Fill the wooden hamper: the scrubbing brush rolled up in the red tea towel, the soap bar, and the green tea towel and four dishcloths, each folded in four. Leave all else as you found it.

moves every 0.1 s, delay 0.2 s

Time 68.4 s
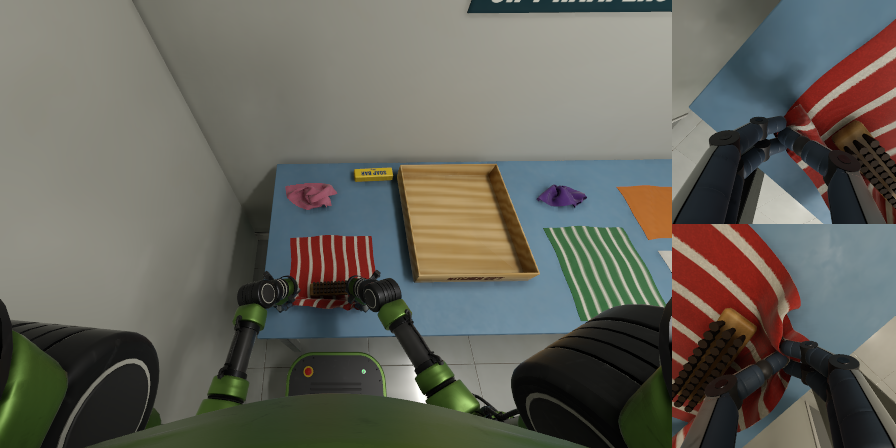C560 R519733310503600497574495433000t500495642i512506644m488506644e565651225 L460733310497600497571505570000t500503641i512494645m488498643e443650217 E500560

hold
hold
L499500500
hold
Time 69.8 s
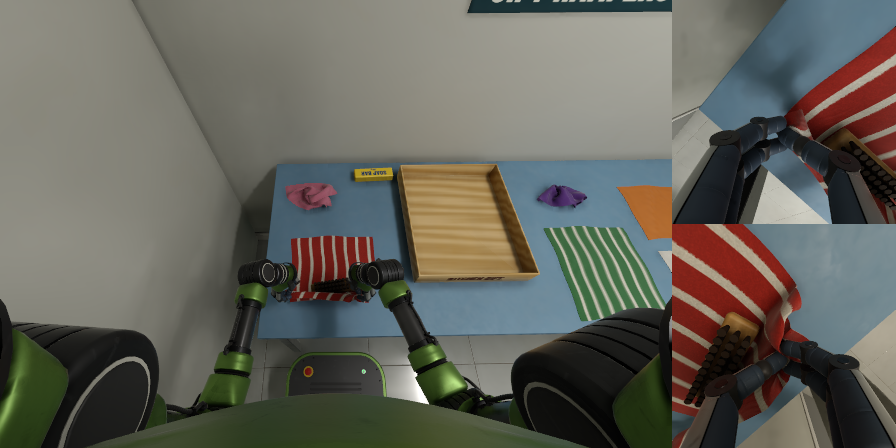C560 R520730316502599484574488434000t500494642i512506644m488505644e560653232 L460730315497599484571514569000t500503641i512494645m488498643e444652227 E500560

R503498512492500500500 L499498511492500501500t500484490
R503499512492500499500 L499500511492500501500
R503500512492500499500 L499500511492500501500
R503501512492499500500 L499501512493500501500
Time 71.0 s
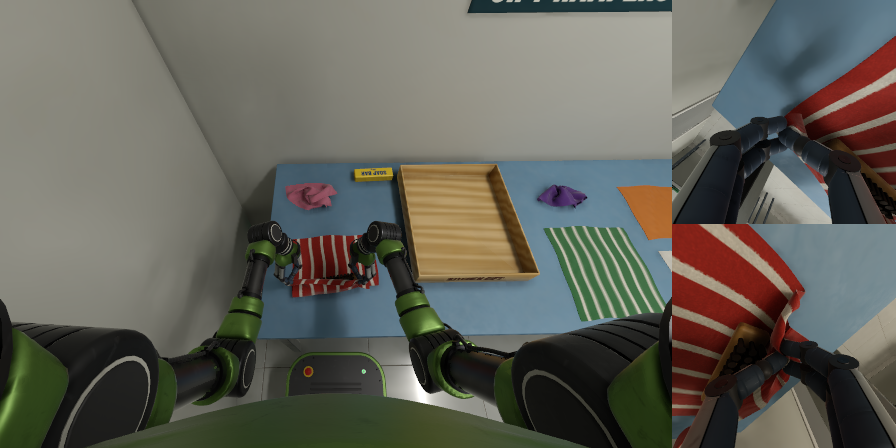C560 R521731328501590456574470440000t500494642i512505644m488505644e552653259 L460730328495590456571534562000t500503641i512494645m488498643e446653256 E500560

R503503508493500500500 L499503508493500501500
R503504508493500499500 L499503508494500501500
R502503508493499499500 L498504507494500501500
R502504508493499500500 L498504507494500501500
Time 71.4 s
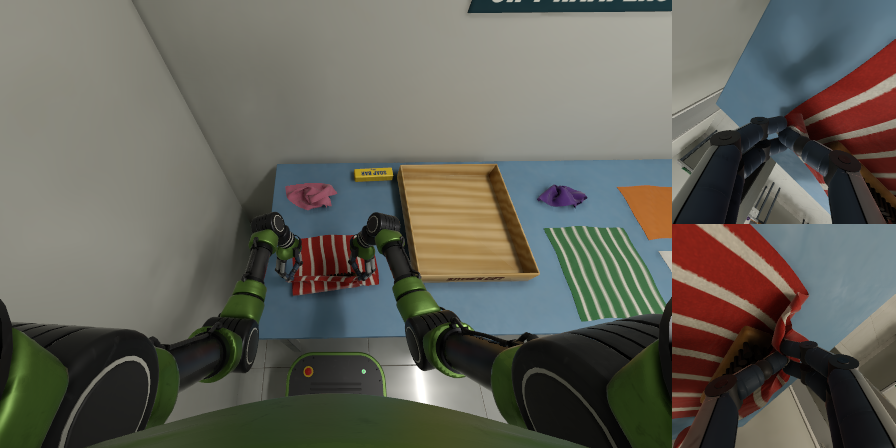C560 R522732331501585448574465443000t500494642i512505644m488505644e551651269 L461732331495585448571540558000t500503641i512494645m488498643e446651266 E500560

R502504507494500500500 L499505507493500501500
R503505507494500500500 L499505507493500501500
R503505506494500500500 L499505506493500501500
R502505506494500500500 L499505506494500501500
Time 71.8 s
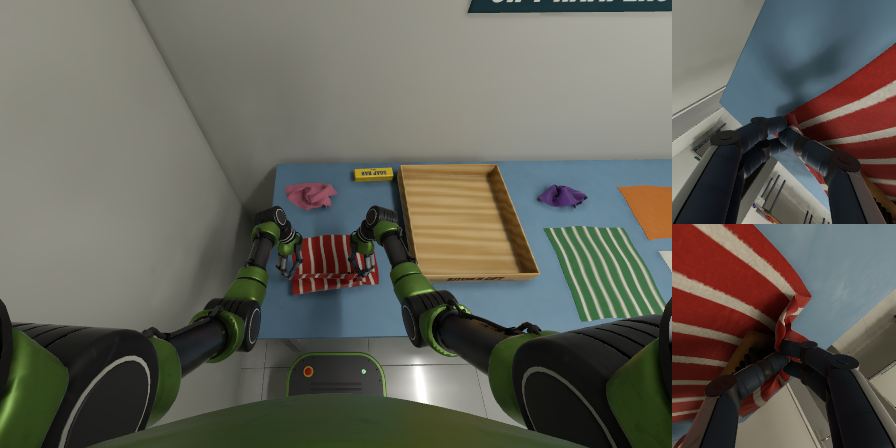C560 R522733334501581441574460446000t500494642i512505644m488505644e549648278 L461733334494580441571545555000t500503641i512494645m488498643e447649275 E500560

R502505506494500500500 L499505505494500501500
R502504504495500500500 L498504504495500500500
Ri500486493
hold
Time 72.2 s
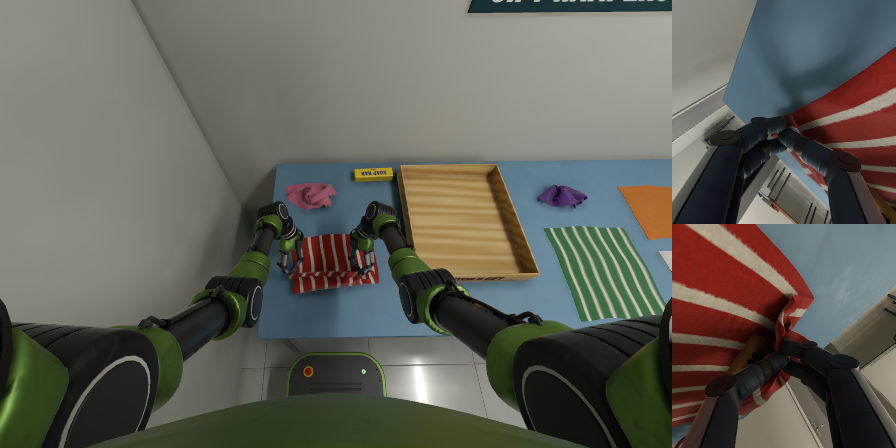C560 R522735337500576435574456450000t500494642i512505644m488505644e548643289 L461735336494575434570550551000t500503641i512494645m488498643e447644286 E500560

hold
L499499498501500501500
hold
Re500502501 Le500503499
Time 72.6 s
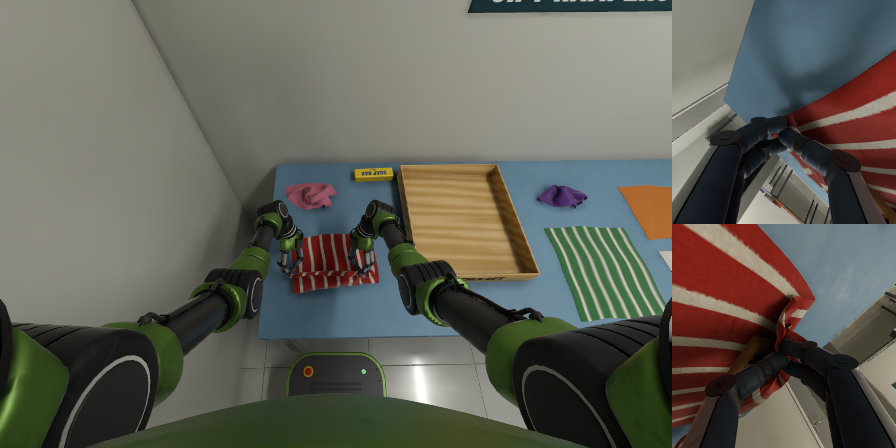C560 R522735337500574433574455450000t500494642i512505644m488505644e547641292 L461735336495574433571550550000t500503641i512494645m488498643e447642289 E500560

Re501508497 Le500508498
R502499499e502515493 Le499514494
Re502520491 Le499519492
Re502524490 Le499523491
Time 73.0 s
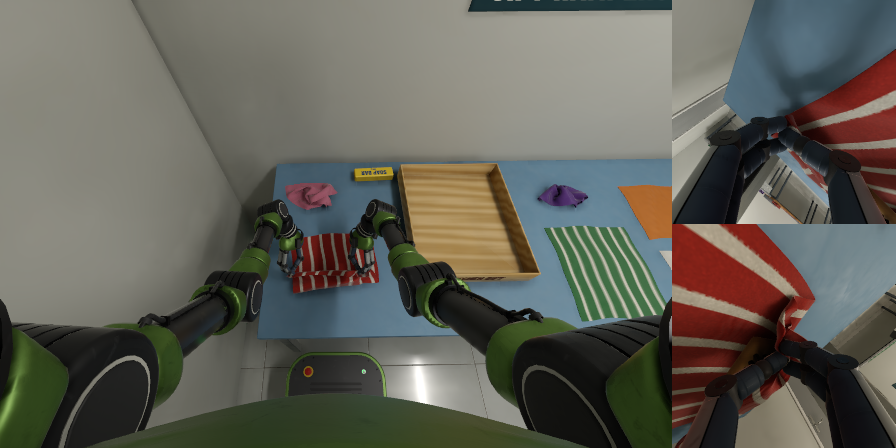C560 R522734337500575433574455450000t500494642i512505644m488505644e547640292 L461734336495574433571550550000t500503641i512494645m488498643e447643288 E500560

Re502527490 Le499525491
Re502528490 Le499527491
Re502528491 Le499527492
Re502528493 Le499527494
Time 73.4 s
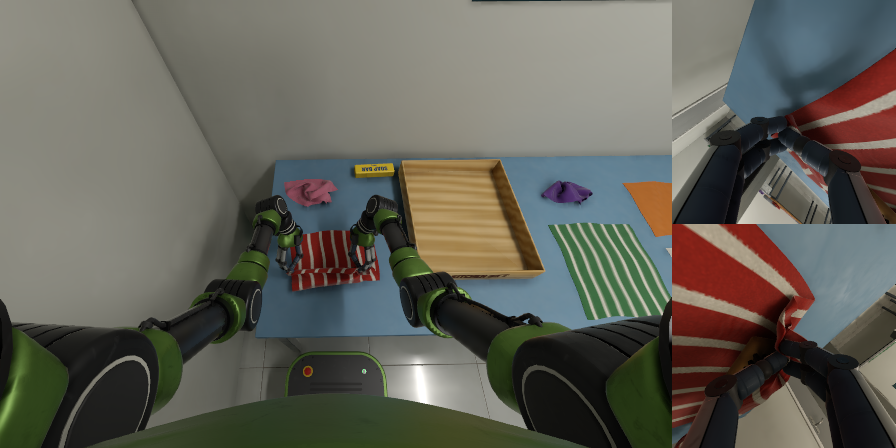C560 R522727337500575434574456450000t500494642i512505644m488505644e548643287 L461727336495575434571550550000t500503641i512494645m488498643e447644284 E500560

Re501526494 Le499526495
Re501524496 Le500523496
R502500499e501520498 Le500520498
Re501516499 Le500516499
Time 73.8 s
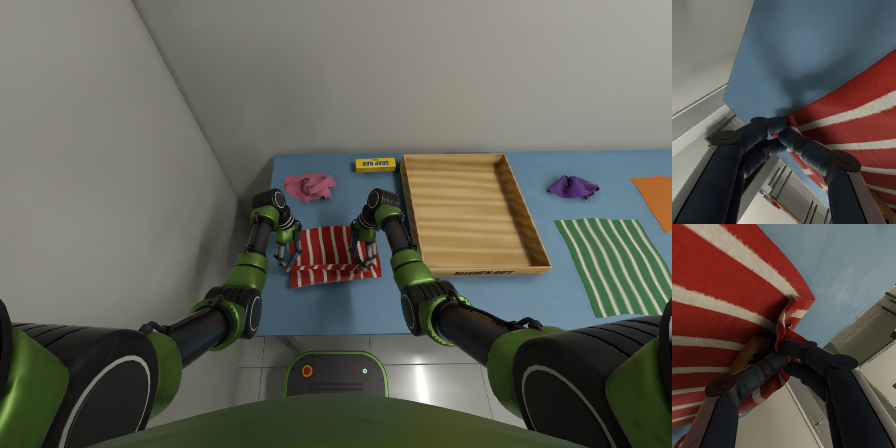C560 R522719337500575434574456450000t500494642i512505644m488505644e549645283 L461719336495575434571550550000t500503641i512494645m488498643e447646281 E500560

Re500512500 Le500512500
hold
hold
hold
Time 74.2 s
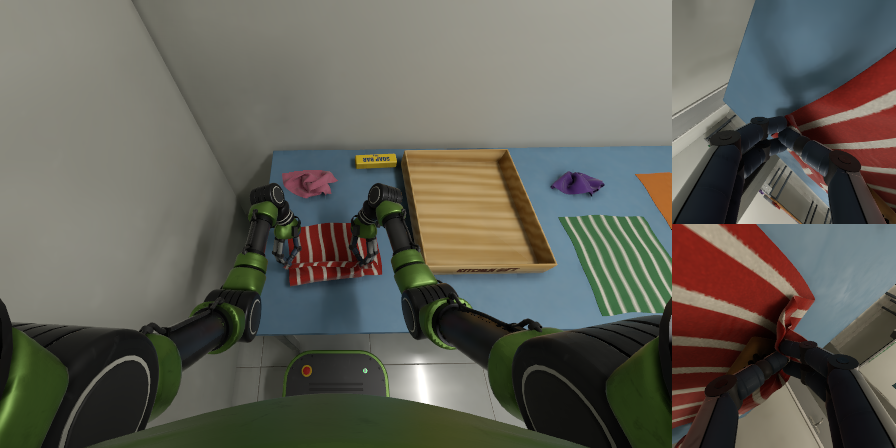C560 R522713337500575434574456450000t500494642i512505644m488505644e549646282 L461713336494575434571550550000t500503641i512494645m488498643e447647279 E500560

R503503501498499500500 L499503500498500501500
R503505502496499500500 L499505501496500501500
R503507504495499500500 L499507502495500501500
R503507504495500499500i500486493 L499507502494500501500
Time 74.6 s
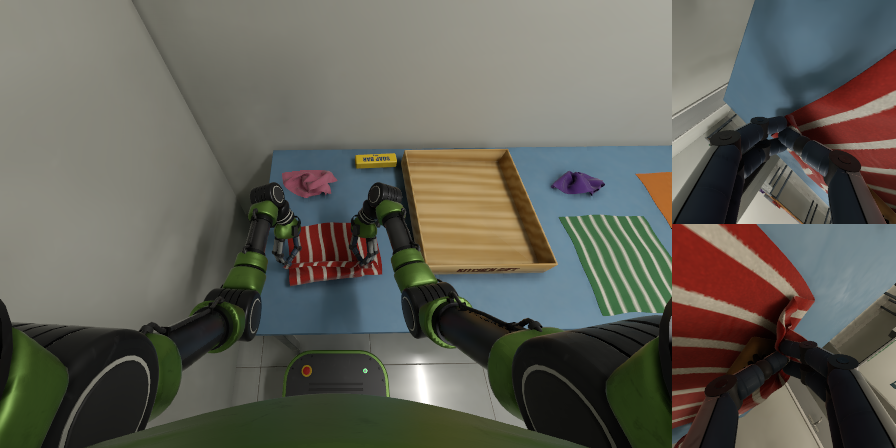C560 R522714337500574432575455451000t500494642i512505644m488505644e549646283 L461713337494574433571551549000t500503641i512494645m488498643e447647280 E500560

R503507504495500499500 L499507502494500501500
R503506504495500500500 L499506502495500501500
R503507504495499500500 L498507502495500501500
R503507504495499500500 L498507502495500501500
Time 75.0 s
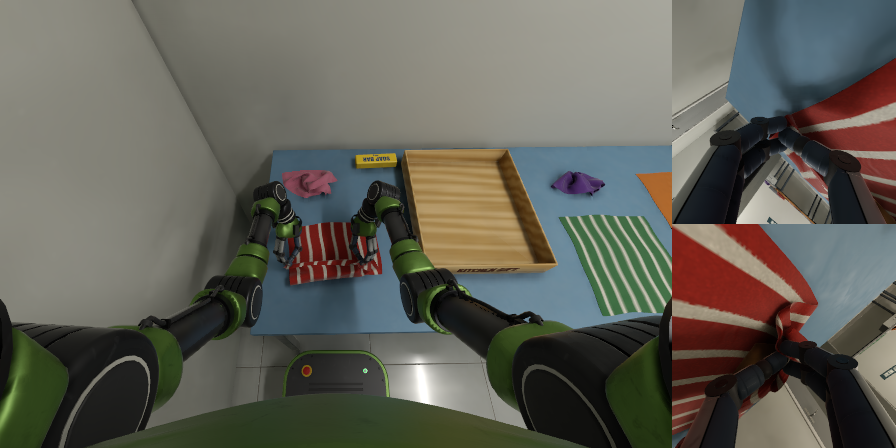C560 R522716339501569427575451454000t500494642i512505644m488505644e548643289 L461716337494568427570555545000t500503641i512494645m488498643e447644286 E500560

R503508504495500500500 L498507502495500501500
R504508504495500499500 L498507501495500501500
L498505501
R504505501
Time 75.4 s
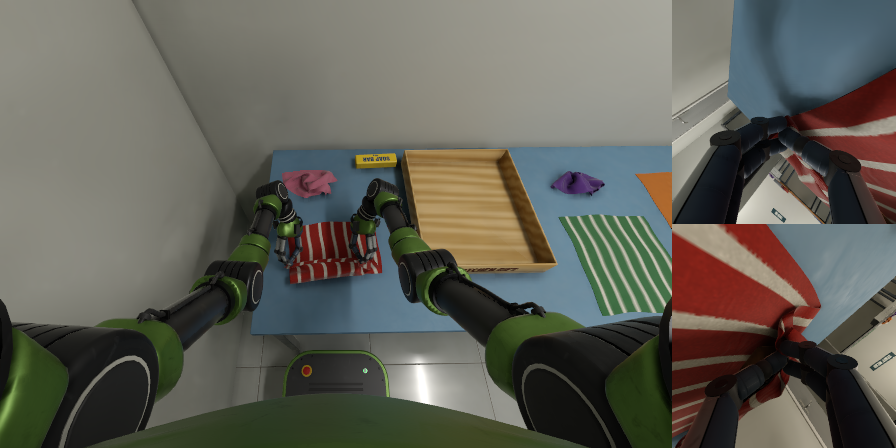C560 R522717341500563422575449458000t500495642i512505644m488505644e547637298 L461718339494563423570558542000t500503641i512494645m488498643e448640293 E500560

hold
hold
hold
Ri500486493
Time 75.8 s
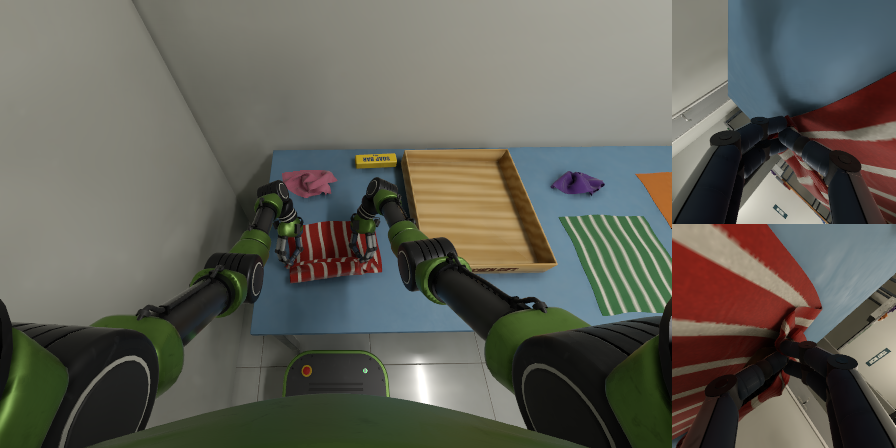C560 R522718341500561421575448460000t500495642i512505644m488505644e547634303 L461719339494562421570558541000t500503641i512494645m488498643e448638297 E500560

Rt500513493i500491495m500490495 Lt500488493i500512494m500507496
Rt500499499i500503499m500503500 Lt500503500i500498499m500494501
Rt500485503i500515502m500514502 Lt500517503i500486501m500482503
Rt500481504i500518502m500517503 Lt500520504i500483502m500480504
Rt500483503i500515502m500515502 Lt500518504i500484502
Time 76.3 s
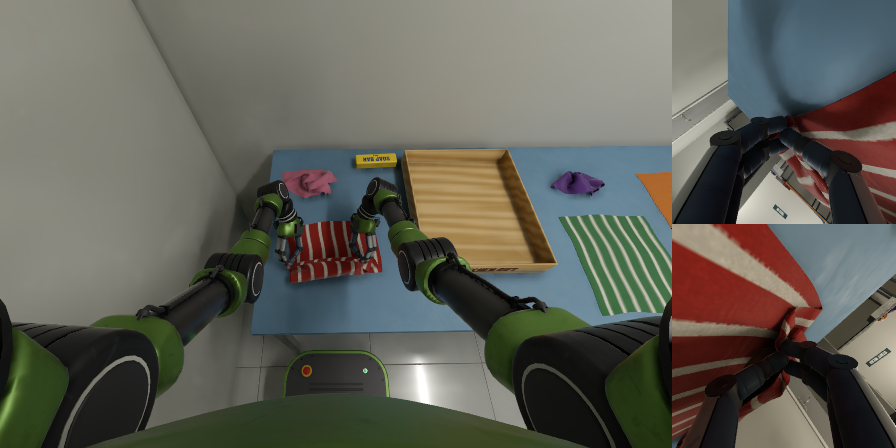C560 R522718341500561421575448459000t500494642i512506644m488506644e547634303 L461719339494562421570558541000t500505642i512494645m488497643e448638297 E500560

Rt500491501i500507501m500507501 Lt500508502i500492501m500492501
Rt500495500 Lt500506501i500498500
Lt500506501
R500499499500500501500 Lt500506501
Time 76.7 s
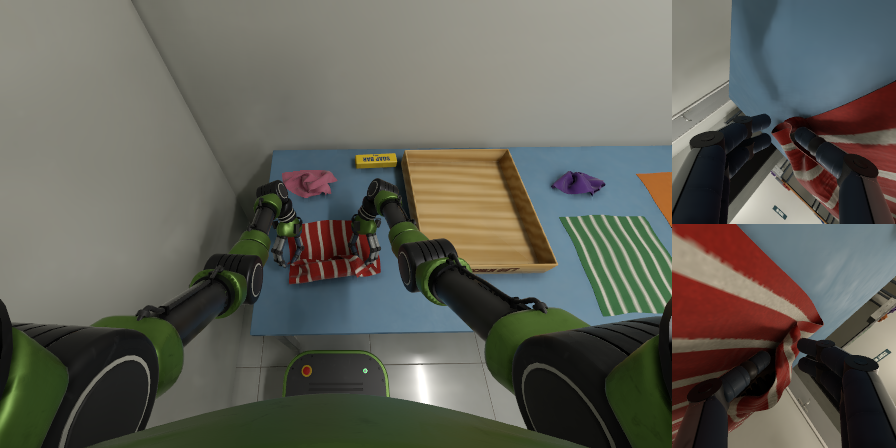C560 R523719341501562421575447459030t500476645i512523647m488523647e547634302 L460719338494562422570559541026t500520645i512477647m488478647e448639296 E500560

Lt500507501
Rt500499501
Lt500508502
hold
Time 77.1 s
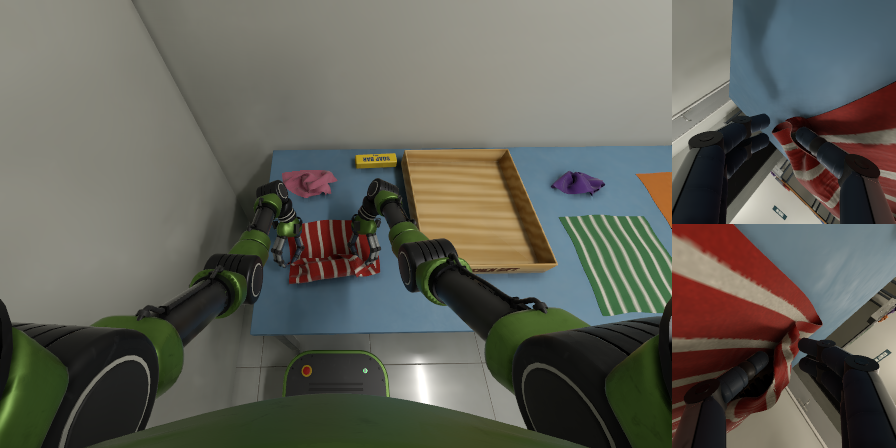C560 R523719341501562421575448459031t500475645i512523647m488523647e547634302 L460719339494562422570559541027t500521645i512477647m488477647e448639296 E500560

Lt500508502
Lt500508502
R500500498t500500501 Lt500509502
Rt500500501
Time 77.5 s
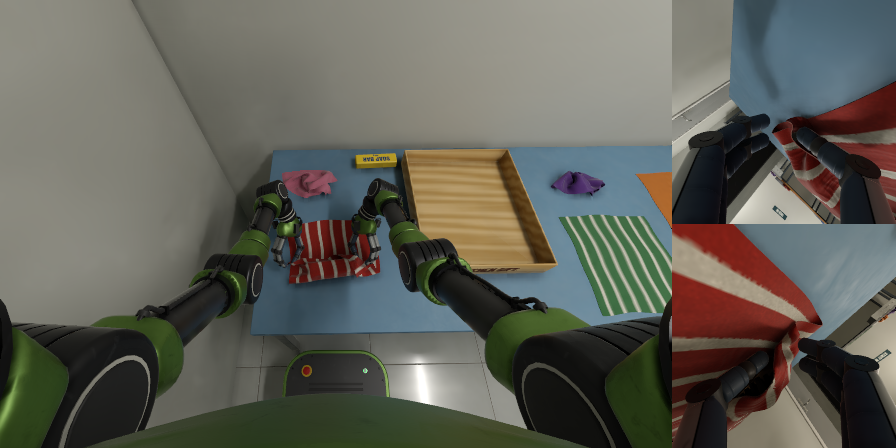C560 R523719341500562421575448459031t500475646i512523647m488523647e547634302 L460718339494562422570559541028t500522645i512477647m488477647e448639296 E500560

R500500497t500501500
Rt500500499 Lt500509502
Lt500510502
Rt500499500
hold
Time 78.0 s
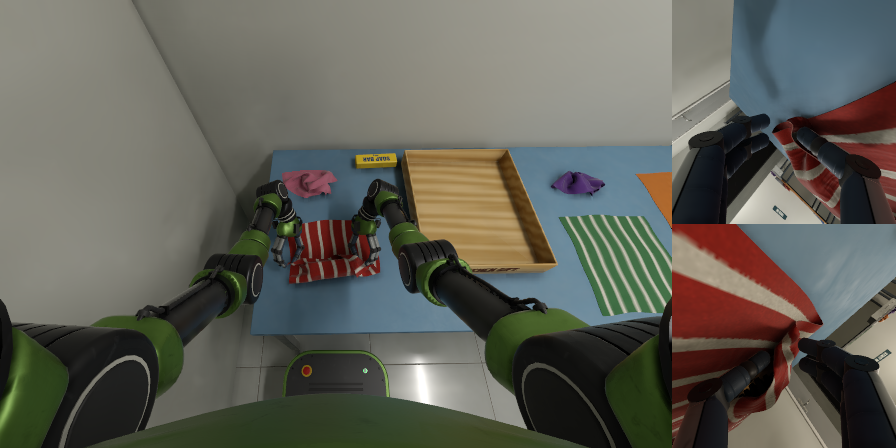C560 R523719341500562421575448459030t500476645i512523647m488523647e547634302 L460718339494562422570559541028t500523645i512477647m488477647e448638296 E500560

Lt500510503
Lt500511503
Rt500499500
R501497503501500500500 L501500501501500501500
R501494508503500500500 L500497506503500501500t500511502
R502492512505500499500 L499495511505500500500
R502492512506500499500 L498494513506500500500
R503493512506500500500t500501500 L498494513506500500500
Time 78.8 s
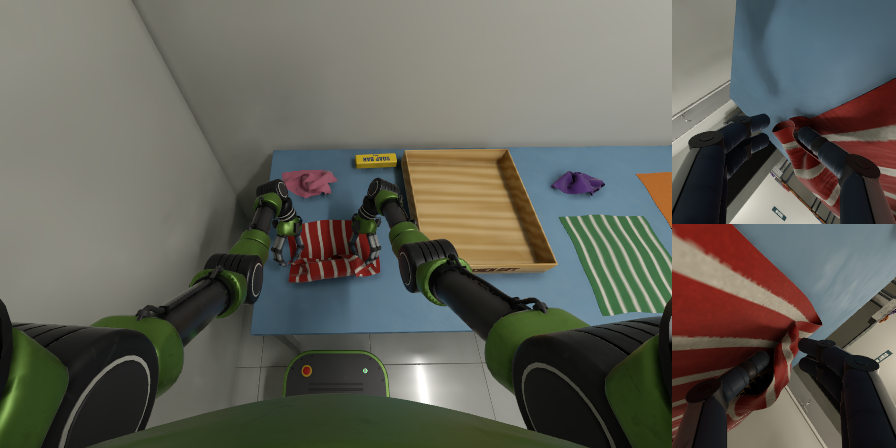C560 R523718342500563422575449459031t500475645i512523647m488523647e547634302 L460718340493563422570559541031t500525646i512477647m488477647e448639296 E500560

R503492511506500500500 L499494512506500500500t500503500
R503493511505500500500 L499494511506500500500t500499499
R502493511505500500500t500499500m500501500 L499493511506500500500
R502494511507497501500t500499500 L499494510507503498500t500492498i500503499m500503499
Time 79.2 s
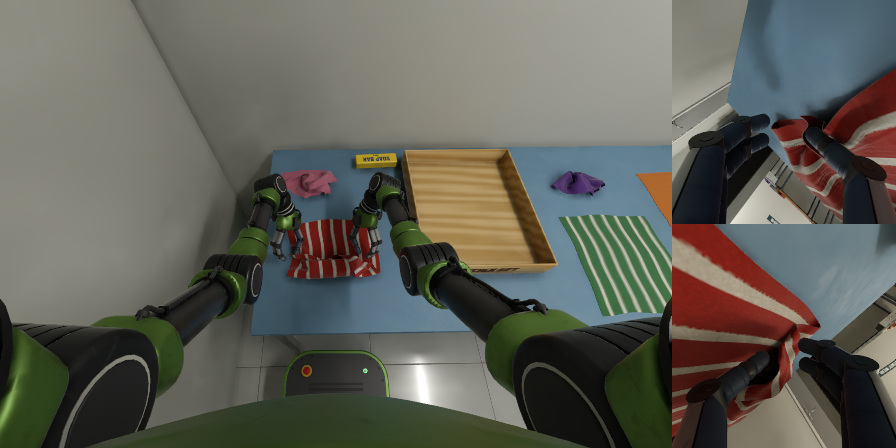C560 R524716347501569427575451455030t500476645i512523647m488523647e548635300 L460716345494568427570555546039t500533647i512477647m488477647e447639295 E500560

R503494510509493503500i500501500 L499494510509507497500t500494499i500499500m500498500
R503494509511490504500t500499500m500501500 L499494509510509495500i500498500m500498500
R503494509511489504500t500499500i500502500m500501500 L499494509511510495500t500499500i500497500m500497500
R503494510512488504500t500499500m500501500 L499494509511511495500i500498500m500498500
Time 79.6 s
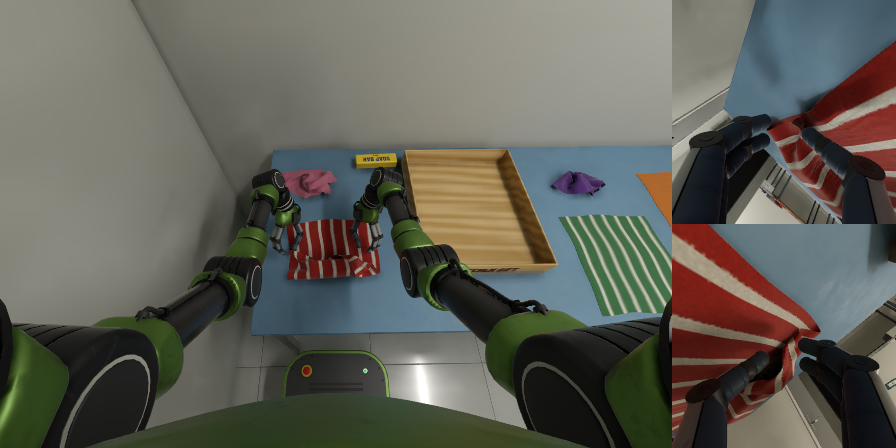C560 R525714351502574433577456454031t500475646i512523647m488524647e548636299 L459714349493574434572550548032t500527646i512478646m488478646e447640294 E500560

R503495509511488505500t500499500m500501500 L499495509511511495500t500501500i500498500m500498500
R503494510511488505500t500499500i500501500m500502500 L499494509511511495500
R504494509511489505500t500499500 L499495509511511494500t500502500i500498500
R504495509512489505500t500498500i500501500 L499495508511511494500m500499500
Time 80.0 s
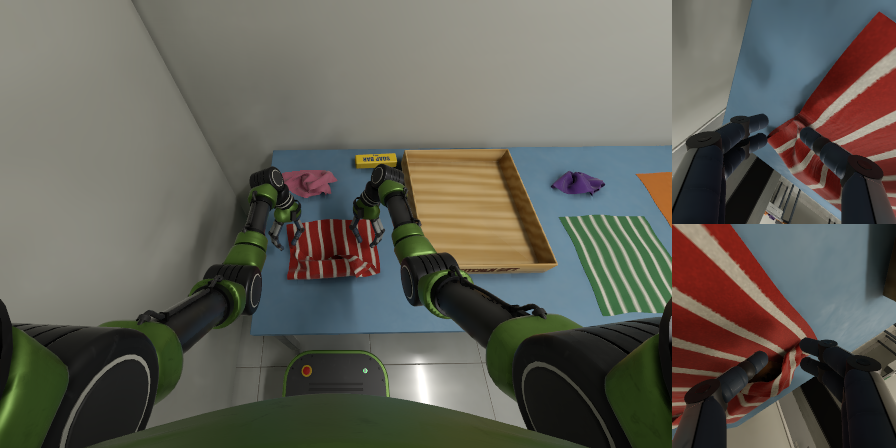C560 R526712356507584445586467460034t500474646i512525647m488525647e549639296 L459712353489583446581538543034t500526646i512475646m488475646e447642291 E500560

R504495508512489505500i500501500m500501500 L499495508511510495500t500502500m500498500
R504495509511488504500i500502500m500501500 L499495507511510495500i500499500
R505496508511488504500t500499500m500501500 L499495507511510495500i500498500
R505496509511489504500t500499500i500502500m500502500 L499495507511511494500t500501500m500499500
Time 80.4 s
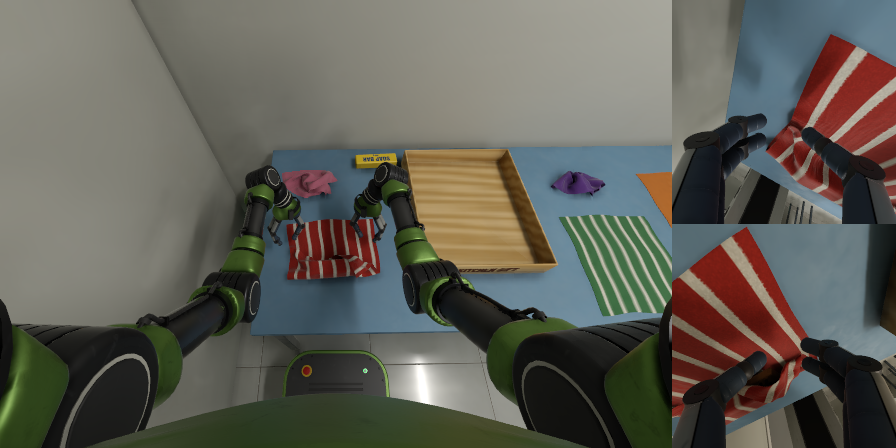C560 R527711360508591459592478469037t500472646i512526647m488526647e550641292 L458711357489591460589527536037t500528646i512473646m488474646e446644287 E500560

R505496508511489505500t500499500 L499496507511511494500t500501500m500499500
R505496508511489505500t500498500 L499497507511511495500t500501500m500499500
R505496508512488505500i500501500m500501500 L499496507511511495500t500502500i500499500m500498500
R505496508512488505500i500502500m500501500 L499497506511511495500
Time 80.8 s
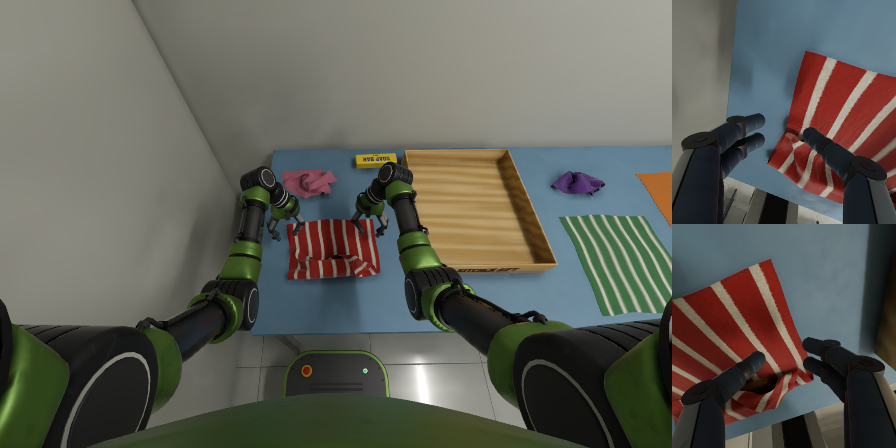C560 R529709363508596474597487480040t500471646i512528647m488528647e551643289 L458709360491596474595516527040t500529646i512472647m488472647e445645283 E500560

R505497507511489505500t500499500m500501500 L499497505511510494500i500499500
R506497507511489504500t500499500m500502500 L499497505511510495500t500501500i500498500m500499500
R506497507511489504500t500499500 L499497505511510495500
R505498504509491503500 L499498503508508496500i500499500
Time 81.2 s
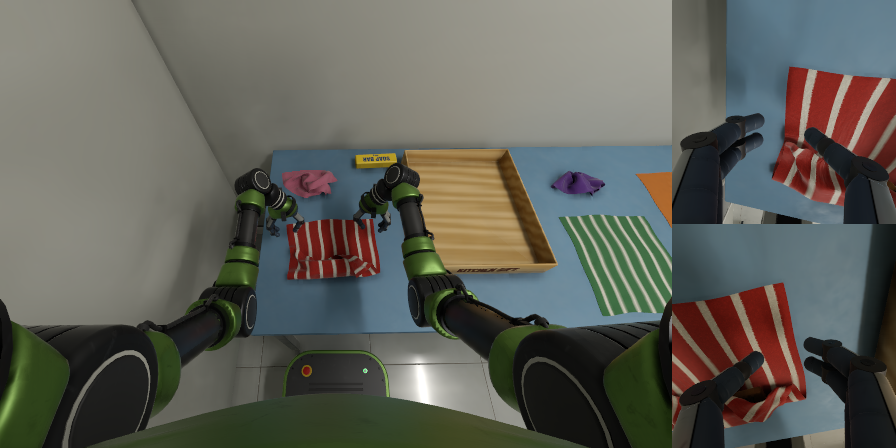C560 R531709367504599489600495494043t500470646i512530647m488529647e552644286 L458709363495599489599507515043t500531646i512471647m488470647e444647280 E500560

R503499502505495502500
hold
hold
hold
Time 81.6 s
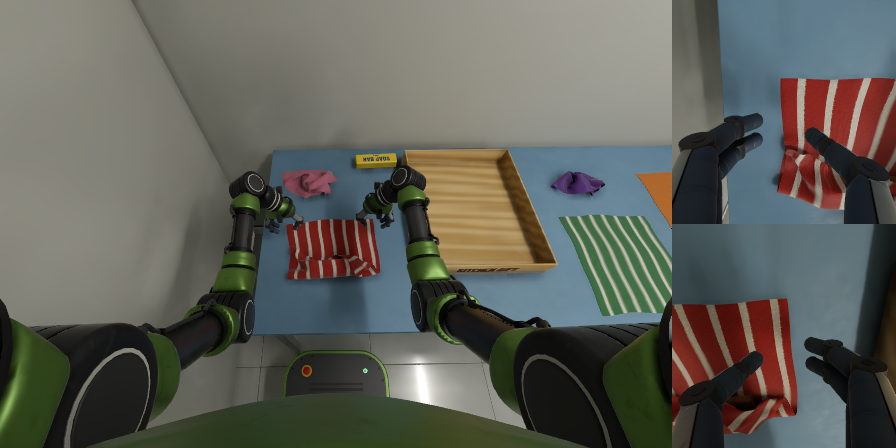C560 R533708370501600500600499505044t500469646i512530647m488530647e554645284 L457708365500600500600500505044t500531646i512470647m488470647e444648278 E500560

hold
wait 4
R499506505m500499500 L501505505500499500500i500501500
R497512511t500501500i500499500 L502511510500497500500t500499500
R496515515 L503515514501496500500m500501500
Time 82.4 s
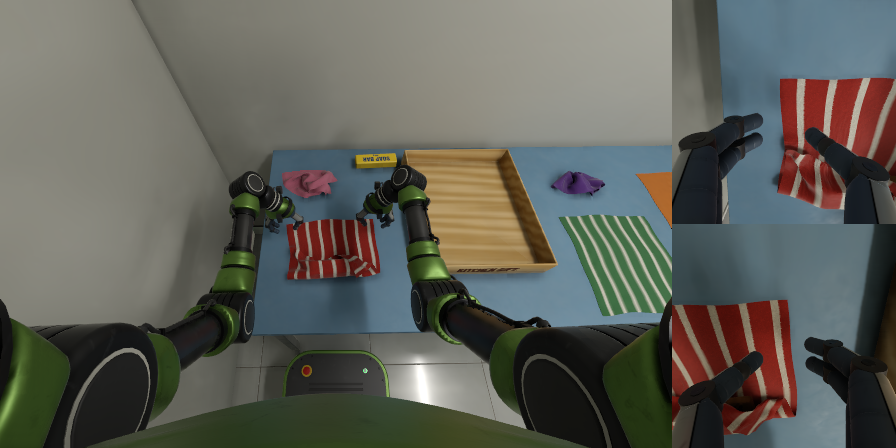C560 R533708370501600500600499505044t500469646i512530647m488530647e554645284 L457708365500600500600500505044t500531646i512470647m488470647e444648278 E500560

R496515515i500498500m500499500 L503515513501495500500
R497514513i500499500 L503514511501495500500t500499500i500501500
R498512510t500501500i500499500 L502513508500495500500
R498511507m500499500 L501511505500495500500t500495499i500503500m500503500
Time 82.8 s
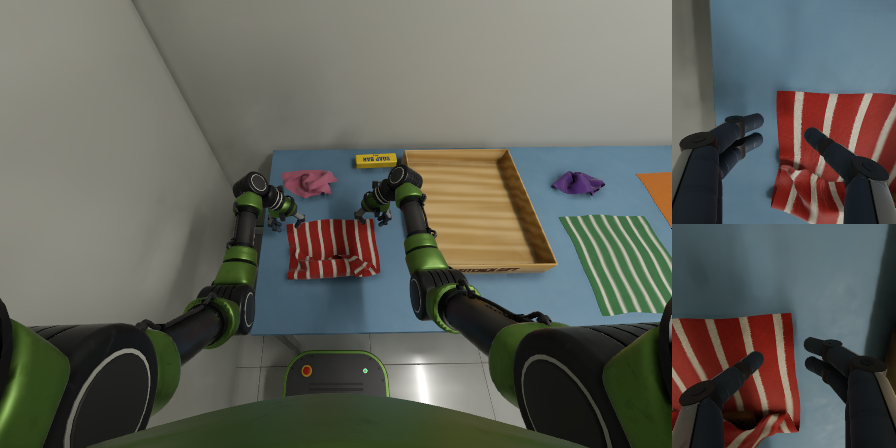C560 R531713375501600500600499505043t500469646i512529647m488530647e553642290 L458713370500600500600500510043t500531646i512470647m488470647e444646282 E500560

R499510504 L501510504500496500500t500499500i500501500m500501500
R499509502 L501509502501497500500
R500509500 L501509500
R500508499 L500508499
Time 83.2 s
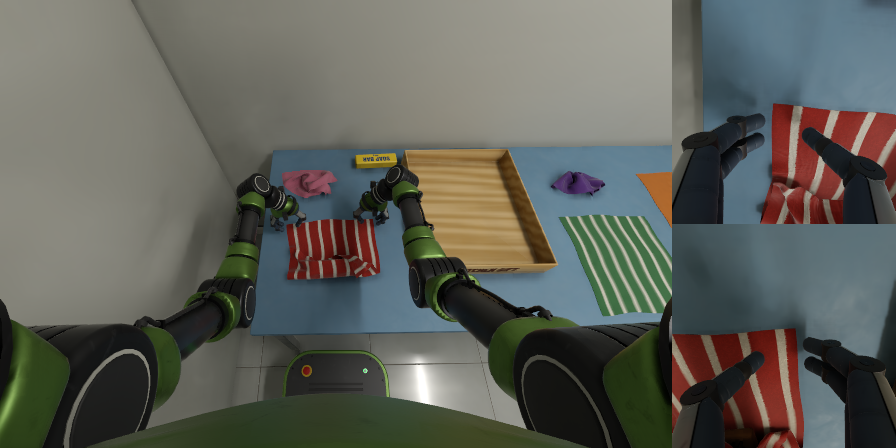C560 R531718378501600500600499505041t500470646i512528647m488529647e553639295 L459717373500600500599500516038t500528645i512472647m488472647e444645285 E500560

R500507499 L500507499
R500505499 L500506499
R500504499 L500505499
R500503499
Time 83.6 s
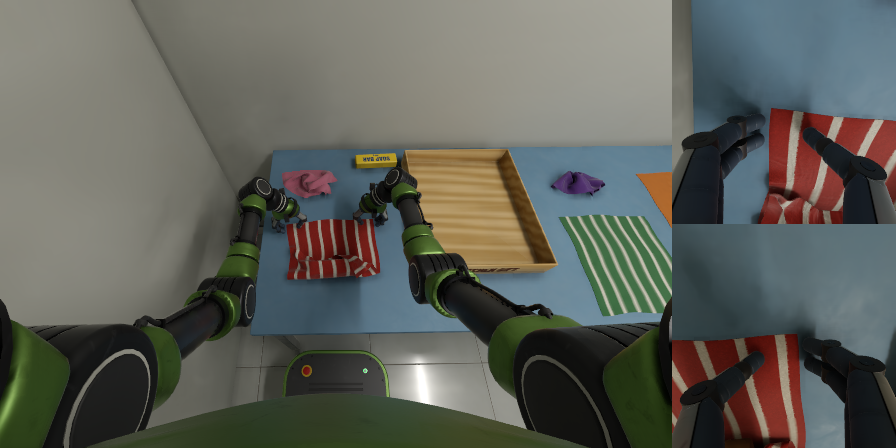C560 R531721378501600500600499505041t500470646i512528647m488529647e553638296 L459721373500600500599500517040t500529646i512472647m488472647e444644285 E500560

Lt500501500
hold
Rm500499500
Ri500500499 Lt500502500
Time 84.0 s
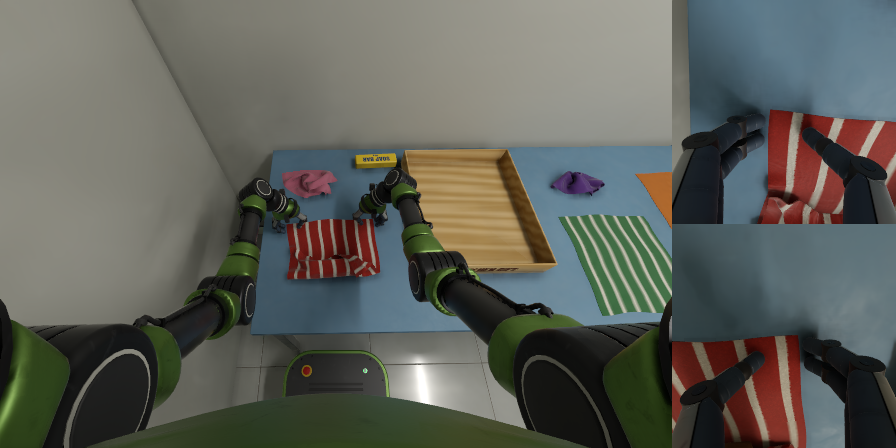C560 R530722379501600501600499505041t500471645i512528647m488529647e553638298 L459721374500600501599499517039t500528645i512472647m488472646e444644287 E500560

Rt500501500i500499500 Lt500501500
Rt500505499i500496499m500496499 Lt500497500i500503500m500503500
Rt500510497i500492498m500492498 L501502499t500492499i500506499m500506499
R499502499t500517495i500487497m500487497 Lt500485496i500512497m500512497
R499502498t500521492i500484495m500484495 L501502499t500483495i500513497m500513497
Rt500517494i500488497m500488497 Lt500487496i500509498m500509498
R500500498t500511497i500494499m500494499 L500500499t500504502i500495502m500495502
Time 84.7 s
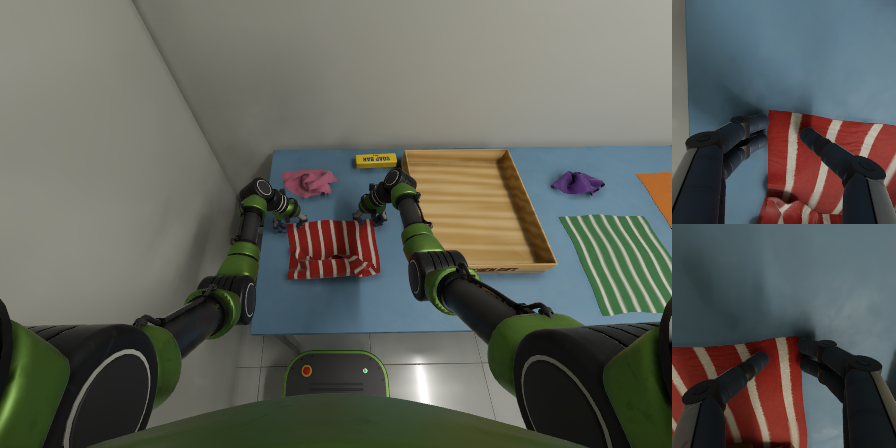C560 R530722379500600500600500505027t500477643i512521645m488522645e552638298 L460722374500600500599500517028t500523644i512478645m488478645e444644286 E500560

Rt500500502i500501502m500501502 Lt500510504i500491503m500491503
R498499499t500490505i500508503m500507503 L502500498t500511505i500491503m500491503
R498499499t500486506i500511504m500510504 L502501498t500508503i500493502m500494502
Ri500510503m500509503 Lt500504501i500498501m500498501
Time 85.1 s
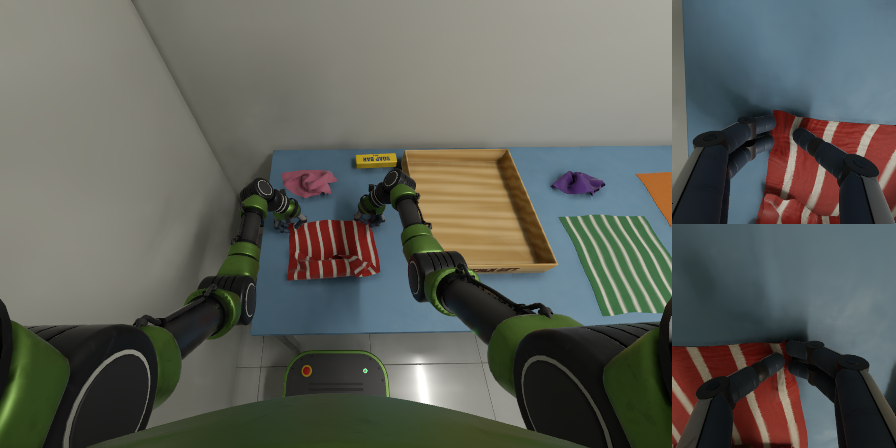C560 R530723378501600500600499505003t500491640i512511643m488512643e552638297 L460722373500600500599500517022t500520644i512481645m488481645e444644286 E500560

R499500499t500492503i500508503m500508503 L502503499t500496499i500504499m500504499
R499502499t500495502i500504502m500505502 L502503499t500490497i500509498m500509498
R498502498 L503502499t500482493i500515495m500515495
Rt500498501i500501501m500501501 Lt500478490i500518493m500518493
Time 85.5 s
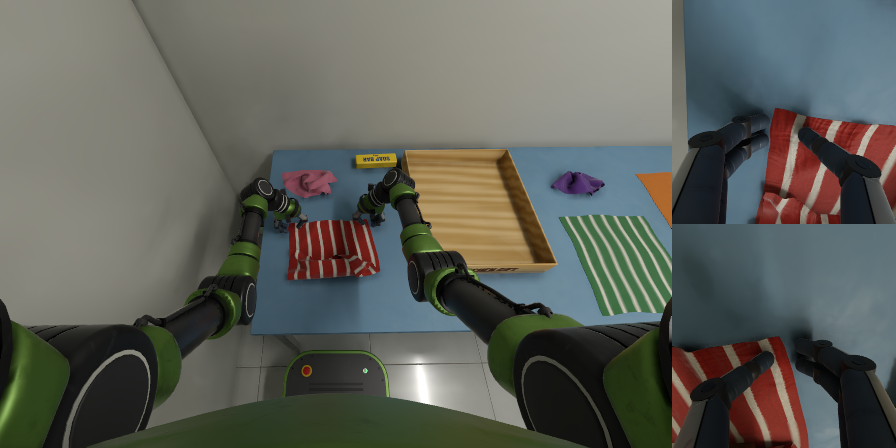C560 R529722379501600501600499505023t500480645i512520646m488520646e552638298 L460721374500600501599500517029t500523645i512477647m488477647e444644287 E500560

R499503498t500505499i500495499m500495499 L502500500t500488496i500511497m500510497
R499503498t500512496i500489497m500490497 L502499500t500499501i500503501m500502501
R498503498t500519492i500484494m500484494 Lt500503503i500500502m500499502
Rt500518492i500484495m500485495 L502500499
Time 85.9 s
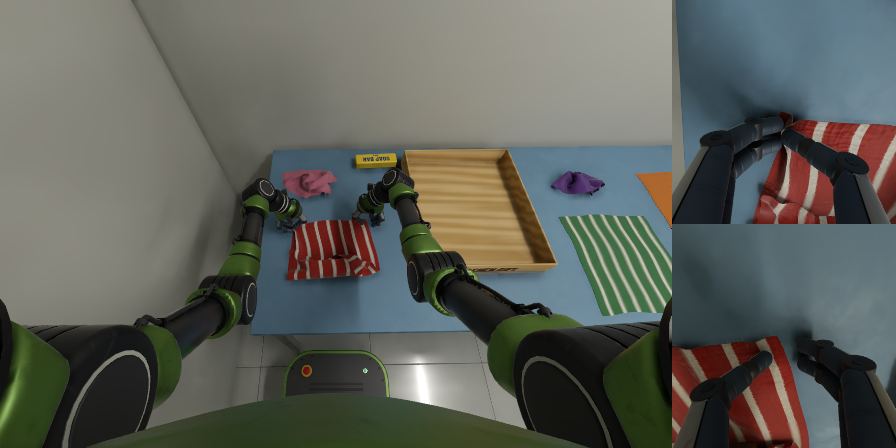C560 R529722379501600501600499505025t500479645i512521647m488521647e552638297 L461722374500600500599500517000t500506639i512491642m488491642e445644287 E500560

R498500499t500509497i500492498m500492498 L502500499t500504502i500498501m500498501
Rt500499502i500500501m500499501 Lt500506503i500495502m500496502
R499499498t500494504i500505503m500502502 L502500499t500508504i500494503m500495503
R499500498 Lt500506503m500496502
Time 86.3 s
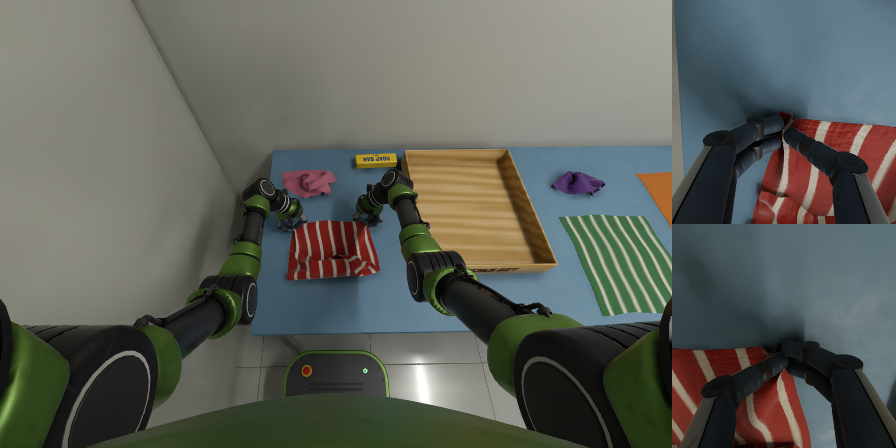C560 R528722378501600500600499505000t500495639i512506642m488509643e552638297 L461722373500600500599500517001t500509642i512491644m488490644e445644286 E500560

R498500499t500494503i500504502m500502502 L502501499t500500501i500500501m500501500
Rt500494503i500504502m500504502 Lt500495498i500504499m500505498
Rt500493503i500505502m500504502
Rm500504501 Lt500498500i500501500m500502500
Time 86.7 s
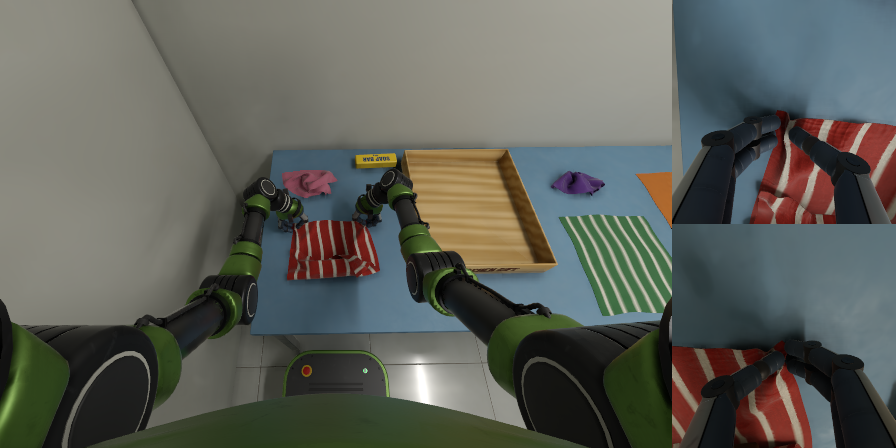C560 R528722378501600501600499505001t500491642i512510645m488510645e551638298 L462722374500600501599500517009t500513644i512488646m488486646e445644287 E500560

Rt500493503i500504501m500504501 Lt500501501m500499501
Rt500493503i500504501m500504501 Lt500503501i500498501
Rt500493503
Rt500493502i500501500m500501500 Lt500503502i500498502m500499501
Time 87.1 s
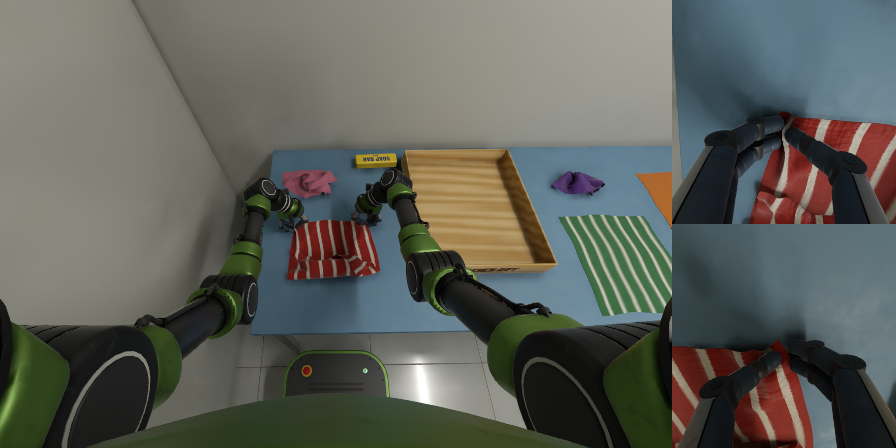C560 R527722379501600501600499505008t500488644i512513646m488513646e551638298 L462722374500600500599500517001t500509643i512491645m488490645e445644287 E500560

Rt500492502
R500501498t500491502i500501500m500501500 Lt500502501i500498501m500498500
R500498498500500499500t500491502i500501500 L501502499t500502501i500497501m500499500
R500496498500500498500t500490502i500502500m500502500 Lm500499501
